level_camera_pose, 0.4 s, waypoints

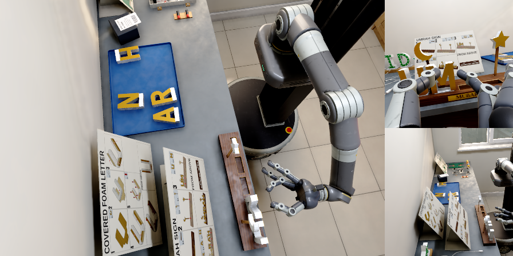R 310 1005 99, -99 -13 -8, -11 19 98, 36, tips 0 -31 176, 30 122 159, 0 29 179, -30 118 163. Base. Camera 1125, 0 94 35, 100 0 0
R577751275401487492489519598036t500500500i500500500m500500500r500500500 B500500500

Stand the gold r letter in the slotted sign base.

R578750275401487492489519598029t500502500i500502498m500495499r500507494
